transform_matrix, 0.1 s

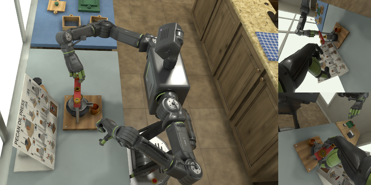R 475 -87 237, 0 -1 -100, -50 86 -1, 55, tips 15 11 124, 24 81 125, 6 82 125, -10 40 66, -21 39 60. L 373 317 292, 63 -1 -78, 0 100 -1, 33, tips 15 -14 109, 16 -81 110, 6 -43 74, -10 -40 66, -21 -39 60. Base. Camera 441 1003 1447, -18 -62 -77, -98 11 15
right matrix: -0.865 -0.502 -0.001 0.475 -0.502 0.865 -0.007 -0.087 0.005 -0.006 -1.000 0.237; gripper: 0.055; thumb: 0.015 0.011 0.124; index: 0.024 0.081 0.125; middle: 0.006 0.082 0.125; ring: -0.010 0.040 0.066; little: -0.021 0.039 0.060
left matrix: -0.779 -0.002 0.626 0.373 -0.007 1.000 -0.006 0.317 -0.626 -0.010 -0.779 0.292; gripper: 0.033; thumb: 0.015 -0.014 0.109; index: 0.016 -0.081 0.110; middle: 0.006 -0.043 0.074; ring: -0.010 -0.040 0.066; little: -0.021 -0.039 0.060
base: 0.000 0.000 0.000

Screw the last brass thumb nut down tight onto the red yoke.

right matrix: -0.865 -0.501 -0.001 0.475 -0.501 0.865 -0.007 -0.087 0.004 -0.006 -1.000 0.237; gripper: 0.047; thumb: 0.015 0.015 0.124; index: 0.024 0.076 0.125; middle: 0.007 0.077 0.125; ring: -0.010 0.040 0.065
left matrix: -0.779 -0.002 0.627 0.373 -0.006 1.000 -0.005 0.317 -0.627 -0.008 -0.779 0.292; index: 0.015 -0.081 0.110; little: -0.021 -0.039 0.059
